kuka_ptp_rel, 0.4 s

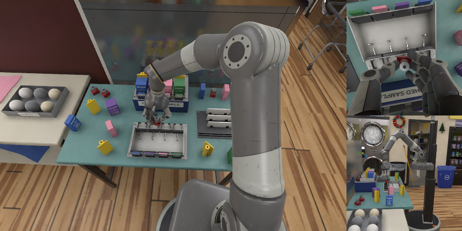R joints -16 42 33 100 -34 56 -49, 443 384 976, -14 5 -99, -1 100 5, 22, tips 0 -24 176, 30 16 178, 0 22 179, -30 15 177. Torso joints 847. Base. Head 15 56. Camera 9 176 1704, 54 15 -83, 27 -96 0

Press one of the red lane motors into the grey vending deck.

PTP_REL {A1 3.45, A2 2.61, A3 -0.14, A4 0.14, A5 -3.33, A6 -0.26, A7 -10.93}
GRIP(7.1)
SET_thumb({thumb_x 0.0, thumb_y -0.9, thumb_z -0.3})
SET_middle({middle_x 0.0, middle_y 1.0, middle_z 0.0})
SET_ring({ring_x 0.0, ring_y 1.0, ring_z 0.2})
